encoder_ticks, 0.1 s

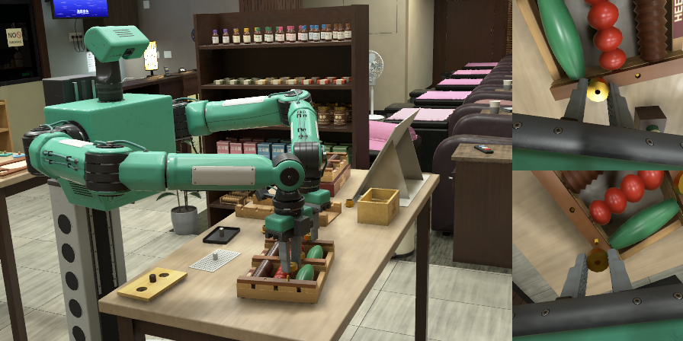R joints 93 20 -97 59 -84 86 -135, 757 -146 91, 0 0 -100, 10 100 0, 26. L joints 97 23 -105 82 98 -79 143, 661 91 67, 0 0 -100, -100 9 0, 25. Torso joints 567. Base. Camera 1423 -1167 608, -57 78 -24, 81 58 -5
3108,2270,942,2722,1088,3024,510,26,3152,2308,853,2983,3161,1154,3673,25,567,0,0,2048

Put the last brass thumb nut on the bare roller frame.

3107,2273,941,2728,1087,3022,514,0,3150,2309,852,2983,3160,1156,3672,0,566,0,0,2048
